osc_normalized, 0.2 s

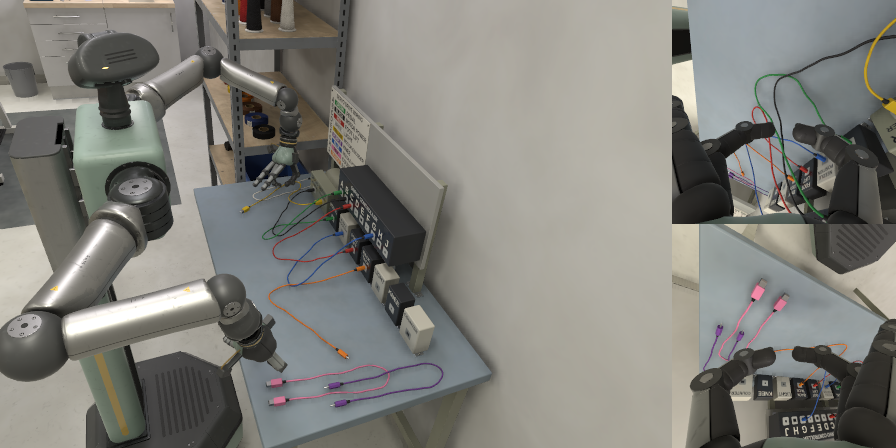R 272 -451 153, 28 26 -92, -52 85 8, 16, tips 0 -18 129, 23 101 131, 0 16 130, -23 102 129. L 525 225 162, -18 -23 -96, 91 32 -25, 17, tips 0 18 129, 23 -103 129, 0 -17 130, -23 -103 129. Base. Camera 99 -1102 1020, 36 73 -59, 92 -39 8

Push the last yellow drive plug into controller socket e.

[0.000, 0.000, 0.000, 0.000, 0.000, 0.000, 0.75, 0.000, 0.000, 0.000, 0.000, 0.000, 0.000, 0.000, 0.000, 0.000, 0.000, 0.000, 0.000, -0.060, 0.105, -0.064, -0.007, -0.033, -0.225, 0.73, 0.000, 0.000, 0.000, 0.000, 0.000, 0.000, 0.000, 0.000, 0.000, 0.000, 0.000, 0.000, 0.000, 0.000, 0.000]
